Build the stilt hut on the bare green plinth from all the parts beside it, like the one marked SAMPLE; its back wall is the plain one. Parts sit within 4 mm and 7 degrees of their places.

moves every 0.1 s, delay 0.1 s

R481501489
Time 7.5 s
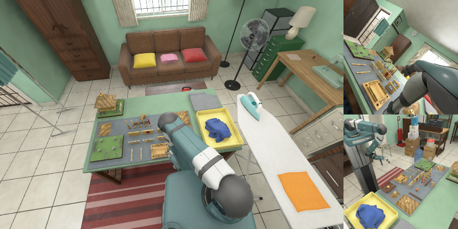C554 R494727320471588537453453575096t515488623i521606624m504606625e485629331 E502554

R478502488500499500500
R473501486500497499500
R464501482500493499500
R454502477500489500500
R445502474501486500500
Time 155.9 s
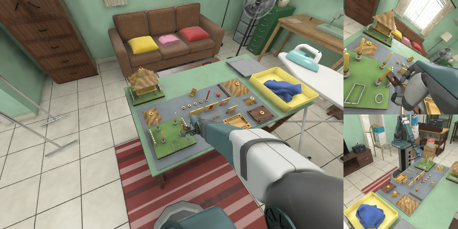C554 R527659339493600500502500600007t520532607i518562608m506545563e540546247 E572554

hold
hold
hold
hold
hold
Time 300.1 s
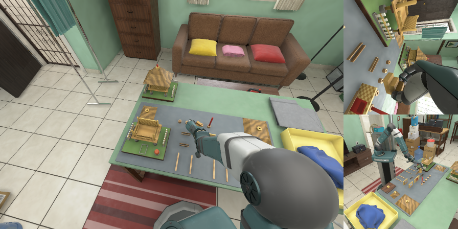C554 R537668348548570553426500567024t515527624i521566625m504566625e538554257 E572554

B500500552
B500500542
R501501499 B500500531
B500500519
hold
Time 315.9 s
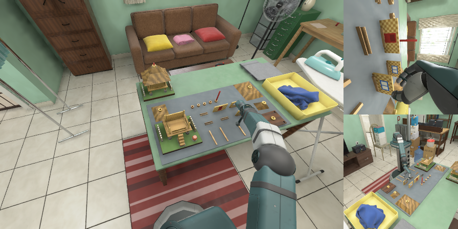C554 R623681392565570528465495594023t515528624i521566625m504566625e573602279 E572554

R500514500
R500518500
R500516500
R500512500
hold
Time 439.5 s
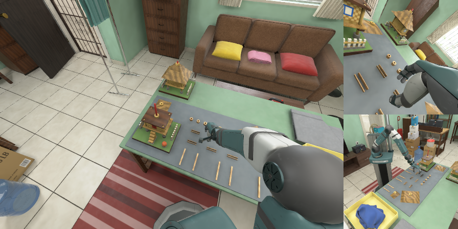C554 R556678340501600501512499599045t515516624i524577625m507577626e548556259 E572554

R559501500500511500500
R559501500500511500500
R559501500500511500500
R559502499500511500500
R559501499500511500500
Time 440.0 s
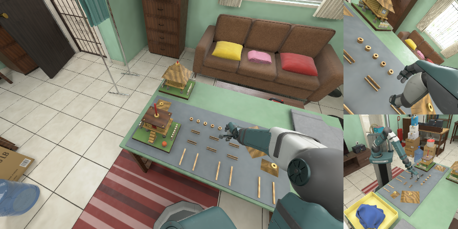C554 R585678340500600500531500595045t515516624i524577625m507577626e560558259 E572554

R559501499500510500500
R558501499500510499500
R558501499500509499500
R558501499500509500500
R555501499500509500500
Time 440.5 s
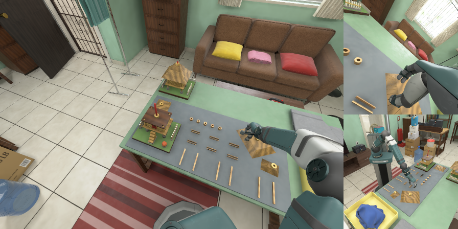C554 R614678340500600500548500588045t515516624i524577625m507577626e573564259 E572554

R550502499500508500500
R538508499500505499500
R526514499500503499500
R513516499501502499500
R505514499
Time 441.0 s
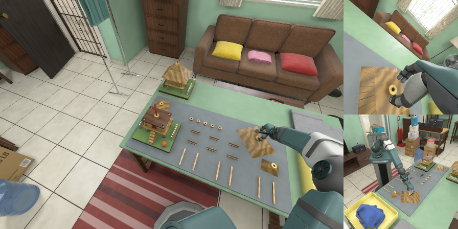C554 R634682340500600499557501582045t515516624i524577625m507577626e583571260 E572554

R501510499
R501505500500500500500
R500502500
hold
hold
hold
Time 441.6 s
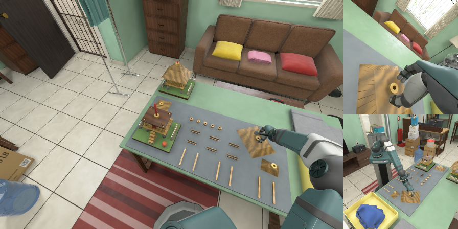C554 R634685340500600500557500582045t515516624i524577625m507577626e584574261 E572554

hold
hold
R499501500
R498502501
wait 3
R499504501
R497508501500499500500
R497510501
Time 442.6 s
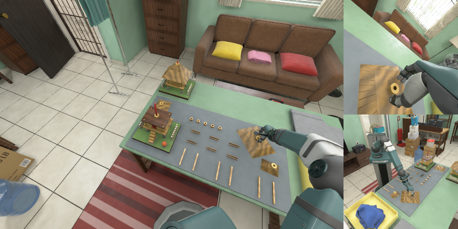C554 R634686340500600500557500582045t515516624i524577625m507577626e584575262 E572554

R499509501
R500506501
hold
hold
Rt500507500i500495500m500493500
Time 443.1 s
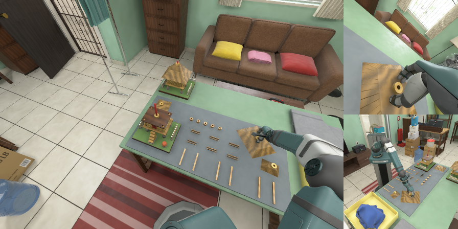C554 R633689341500600500556500583045t515516624i524577625m507577626e584576262 E572554

Rt500513500i500489500m500487500
Rt500512500i500489500m500487500
Rt500511500i500489500m500494499
Rt500499500i500496500m500497499
Ri500495500m500499499
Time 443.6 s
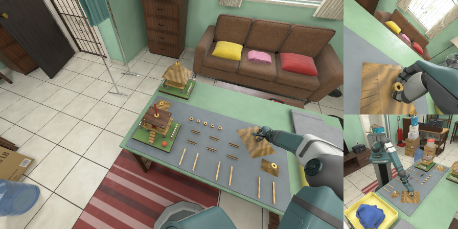C554 R633689341500600500556500583022t515528625i524564625m507565626e584576262 E572554

Rt501506498i500499499m500495499
Rt501515497i499496499m499493498
Rt502520495i499494498m499491497
Rt501518495
R500501500i499492498m500490497
hold
Rm500490496
R500500500
R500495500
R498488500
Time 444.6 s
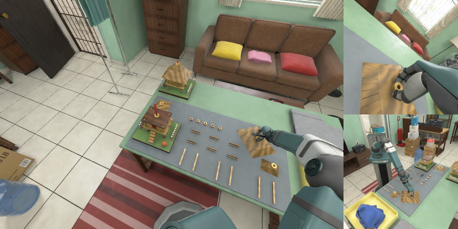C554 R633689340500600500556500583019t516529624i524562625m507564626e584576262 E572554

R491477501500499500500
R482469503500497500500
R468467505500495500500
R457469507500493500500
R450472507500492500500
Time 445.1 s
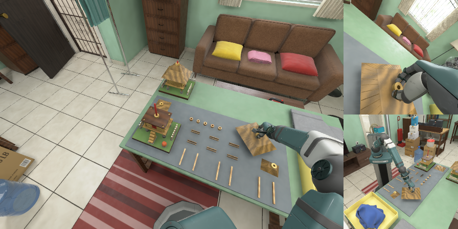C554 R626677341500600500553500585019t515529624i524562625m507564626e579568259 E572554

R449473507500491500500
R448474507499491500500
R448473507499491500500
R448473508500491500500
R448473508500491500500
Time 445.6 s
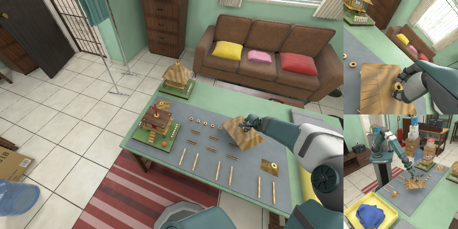C554 R601664345501600500540500592019t515529624i524562625m507564626e566556254 E572554

R447473507500491501500
R447473508500491501500
R447473508500490500500
R447473508500490500500
R447473508500491500500
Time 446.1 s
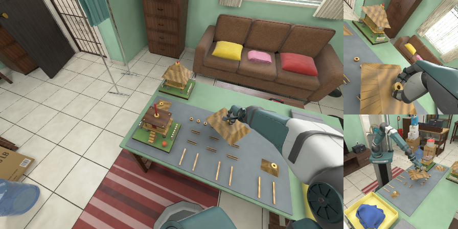C554 R575650348501600500524500597019t515529624i524562625m507564626e554548249 E572554

R447473507500491501500
R447473507499490500500
R447473507499490500500
R447473508500490500500
R447473507500491500500
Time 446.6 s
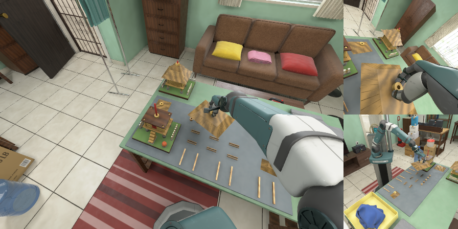C554 R550636352501600500506500600019t515529624i524562625m507564626e545544244 E572554

R447473507500491500500
R447473507500491500500
R447474507500491500500
R446476507500491500500
R445480507501491500500
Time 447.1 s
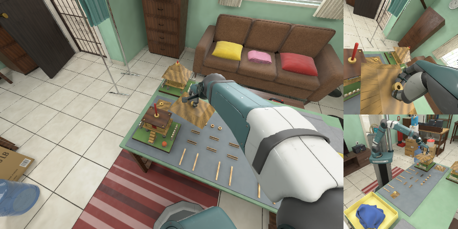C554 R524622355501600500490500599019t515529624i524562625m507564626e538544243 E572554

R444484507501491500500
R442488507500491500500
R442492506500491500500
R444497506500491500500
R448503506501492501500
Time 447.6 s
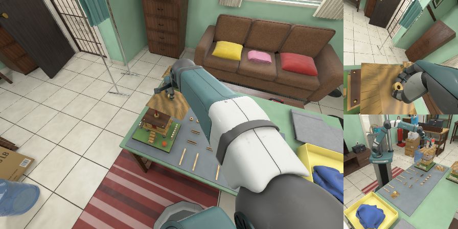C554 R496614359501600500473501596019t515529624i524562625m507564626e529548248 E572554

R461513504501495501500
R474521502500497501500
R487521501500498500500
R495516500
R499509499
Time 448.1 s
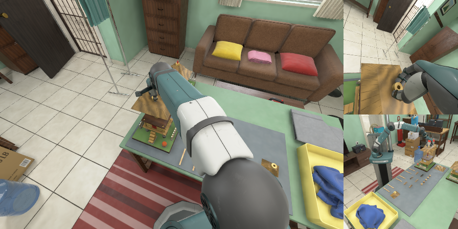C554 R478621362501600500465500594019t515529624i524562625m507564626e522554254 E572554

R500504499
R500501499
hold
hold
hold
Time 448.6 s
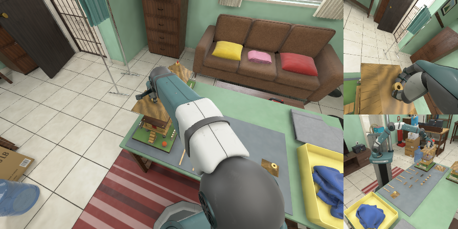C554 R478624361501600500464500593019t515529624i524562625m507564626e522555254 E572554

hold
hold
hold
hold
R500500499
R500501499500501501500
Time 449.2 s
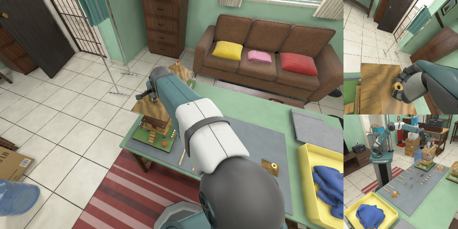C554 R478623362500600500464500593019t515529624i524562625m507564626e522555254 E572554

R500503499
R500504499
R500505499
R500506499
R500506499
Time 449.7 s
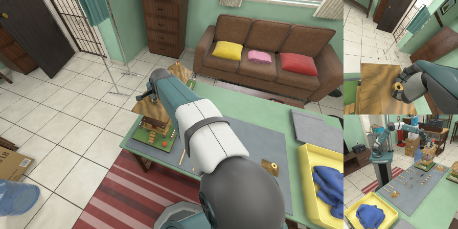C554 R478625361500600500465500594019t515529624i524562625m507564626e522555254 E572554

R500505500
R500505500
R500506500
R500506499
R500506499
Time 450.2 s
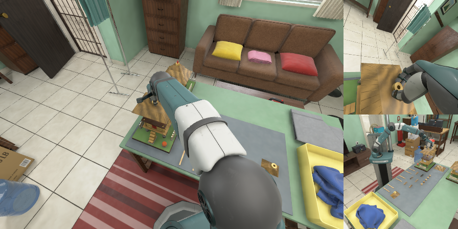C554 R478628361500600500465500594019t515529624i524562625m507564626e522555255 E572554

R500505499
R500504500
R500502500
hold
hold
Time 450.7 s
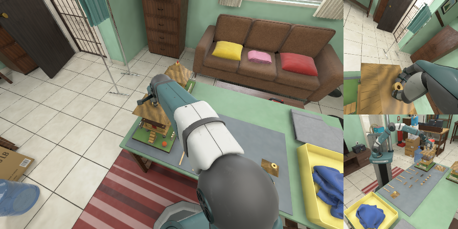C554 R478630361500600500465500594019t515529624i524562625m507564626e522556256 E572554

hold
R501505500
R501510500
R501518499
R500521499
R500525499
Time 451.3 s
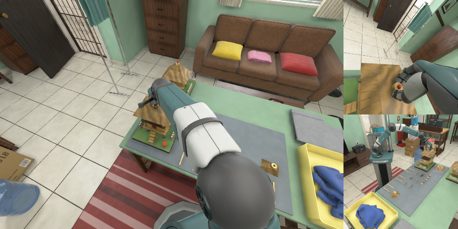C554 R478636361500600500465500594019t515529624i524562625m507564626e521557256 E572554

R500525500
R500525500
R500523500
R501518500
R501512500
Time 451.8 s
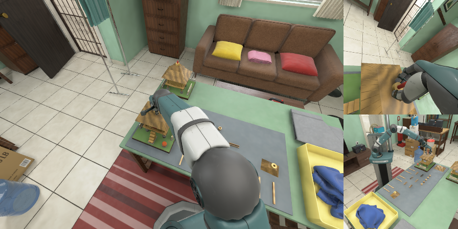C554 R478648361500600500465500594019t515529624i524562625m507564626e520560260 E572554

R500507499
R500506499t500513497i499494498m499492497
Rt500504499i500498499m500497499
Rt500499500i500501500m500501500
Rt500497500i500504500m500503500
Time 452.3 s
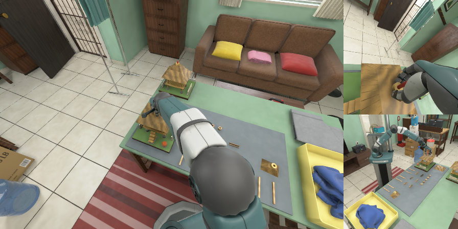C554 R478651361500600500465500594020t515528625i524562625m507564626e520562261 E572554

Rt500496500i500505500m500505500
Rt500489499i500513500m500512499
Rt500492499i500510500m500509499
Rt500495500
Rm500501500
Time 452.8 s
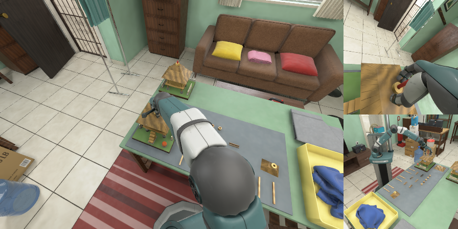C554 R478651361500600500465500594042t515518624i524575625m507575625e520562261 E572554

hold
R500500500
R500495500
R499488500
R500482501
R503479504500501500500
R511484514500503500500
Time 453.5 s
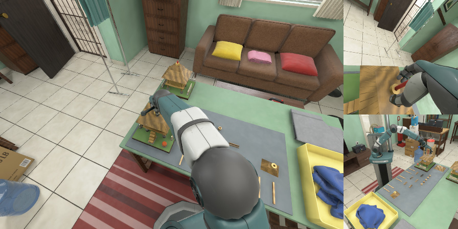C554 R478645362500600500465500594043t515518625i524575625m507576625e521560259 E572554

R519492525500505500500
R526503536500506500500
R531510543500507500500
R533513545501507500500
R534513545501506500500
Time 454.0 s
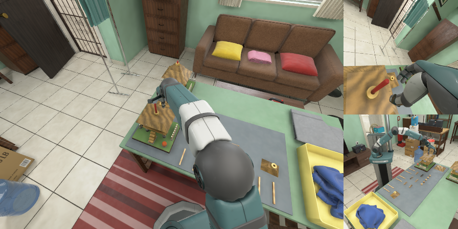C554 R490644378499600500474500597043t515518625i524575625m507576625e524571270 E572554

R532512542501506500500
R528511537501505500500
R520508527501504500500
R513505517
R506502508
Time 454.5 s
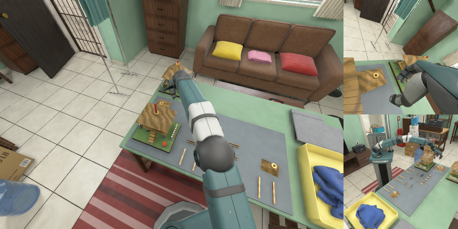C554 R502649395499600500483500598043t515518625i524575625m507576625e527590280 E572554

hold
R501501500
hold
hold
hold
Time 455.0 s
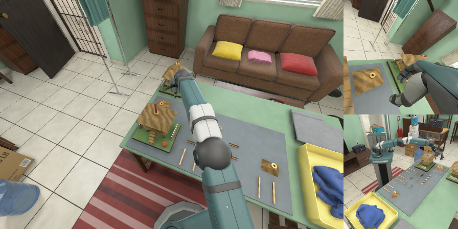C554 R504649397500600501483499599043t515518625i524575625m507576625e528595282 E572554

B496500497
B490500490
B482500481
B474501472
R501501499 B466501464
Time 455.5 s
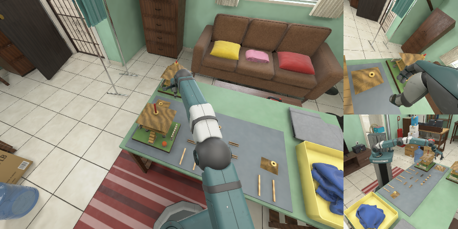C554 R504649397500600501483499599043t515518625i524575625m507576625e528595281 E572554

B459502458
B453502452
R500501500 B447503445
B442503440
R501501500 B437504435
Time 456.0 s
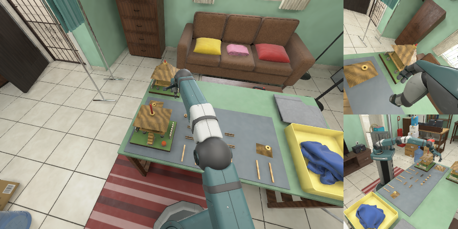C554 R504649397500600501483499599043t515518625i524575625m507576625e528594281 E572554

B433504431
B429505427
R501501500 B426505424
B425506422
B424506421
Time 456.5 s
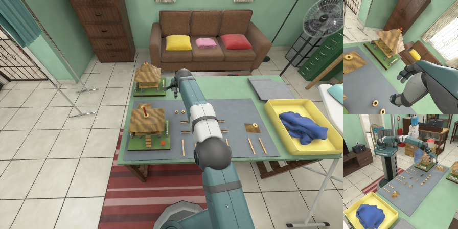C554 R505649397500600501483499599043t515518625i524575625m507576625e528595282 E571554

B424506422
B424506423
B426505424
B428505426
B432505430
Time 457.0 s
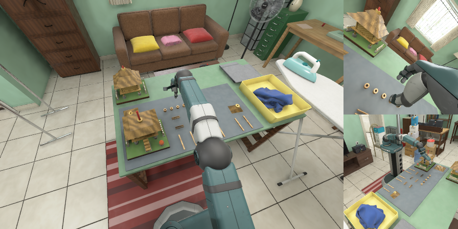C554 R505649397500600501483499599043t515518625i524575625m507576625e528595282 E572554

R501501500 B436505433
B440504439
B445503445
B451503451
R500501500 B458503456
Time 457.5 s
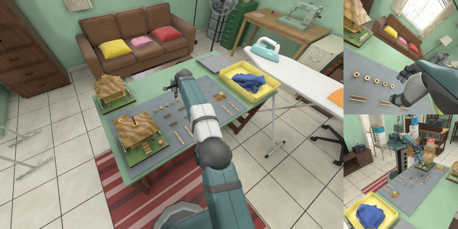C554 R505649397500600501483499599043t515518625i524575625m507576625e529595282 E572554

B464502464
R500501499 B472502473
R499501499 B479501481
B487501488
R500502500
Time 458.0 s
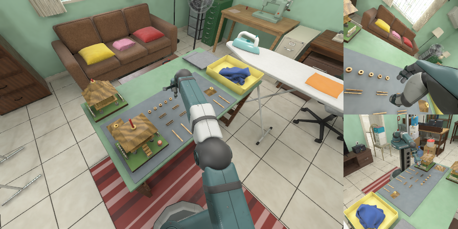C554 R505649397500600501483499599043t515518625i524575625m507576625e529594282 E572554

B495501498
B490501497
B481501496
B473501498
B465501501
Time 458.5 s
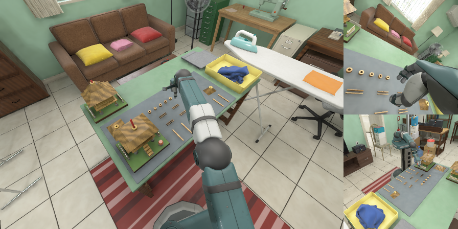C554 R504649397499600501483499599043t515518625i524575625m507576625e528595281 E571554

B458500502
B452500501
B445500499
B440500498
B435500498
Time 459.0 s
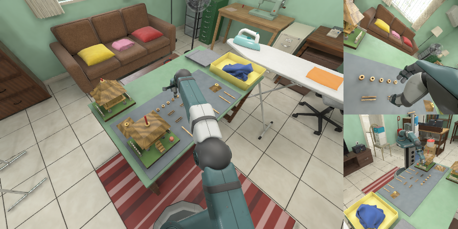C554 R504649397499600501483499599043t515518625i524575625m507576625e525595280 E571554

B431500496
B428499495
B426499495
B424499493
B424500491
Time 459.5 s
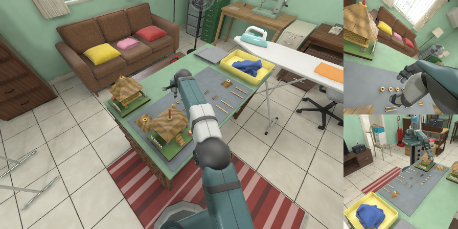C554 R504649397500600501483499599043t515518625i524575625m507576625e528595282 E572554

B425500491
B426500491
B428500491
B431499493
B437500490
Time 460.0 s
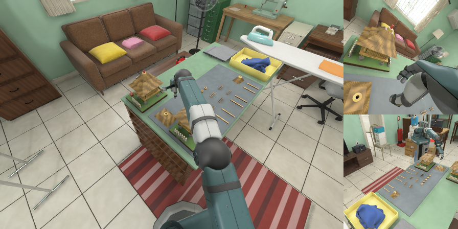C554 R507647398502600501483499599043t515518625i524575625m507576625e537594285 E572554

B442500489
B446500491
B452500494
B459500494
B466500495
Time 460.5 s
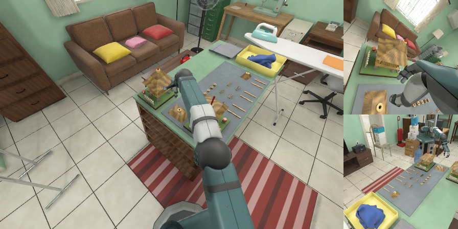C554 R507648398501600501484499599043t515518625i524575625m507576625e535595284 E572554

B474500497
B482500497
B490500499
hold
hold
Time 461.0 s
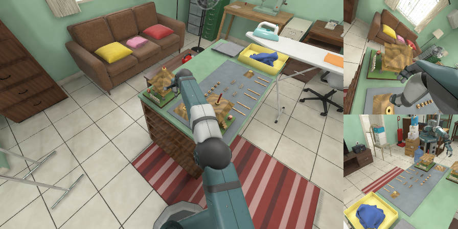C554 R507648398501600501484499599043t515518625i524575625m507576625e535595284 E572554

hold
hold
hold
R514505503t500499500i499501500m500501500
R518511504500500501500
